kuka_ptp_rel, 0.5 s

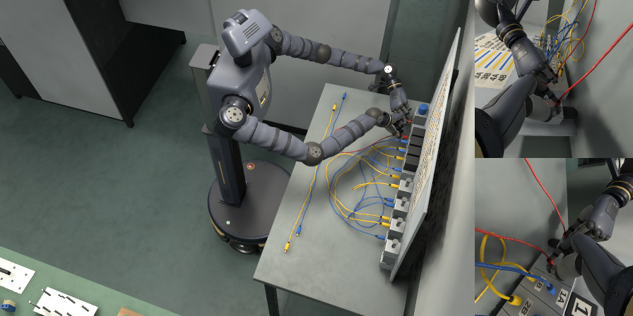R joints 64 -2 -74 58 42 -45 -44, 683 122 78, 70 -16 -70, 2 98 -20, 1, tips 16 35 124, 16 58 126, 7 45 64, -11 43 57, -22 42 52. L joints 41 35 -32 67 102 -52 -111, 684 213 78, 67 -23 -71, 4 96 -28, 1, tips 16 -36 124, 16 -59 126, 7 -45 63, -10 -43 56, -22 -42 51. Torso joints 744. Base. Camera 582 -1163 1689, -27 50 -82, 94 34 -11

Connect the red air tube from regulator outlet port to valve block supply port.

R: PTP_REL {A1 1.28, A2 -0.32, A3 -1.85, A4 -1.74, A5 2.16, A6 1.41, A7 -0.11}
R: GRIP(0.0)
R: SET_thumb({thumb_x 1.9, thumb_y 14.6, thumb_z -7.9})
R: SET_index({index_x 3.0, index_y -14.1, index_z -8.1})
L: PTP_REL {A1 1.53, A2 -1.34, A3 -0.06, A4 -3.11, A5 0.13, A6 -0.84, A7 -1.40}
L: GRIP(0.0)
L: SET_thumb({thumb_x 1.6, thumb_y -13.7, thumb_z -7.2})
L: SET_index({index_x 2.8, index_y 14.2, index_z -8.0})
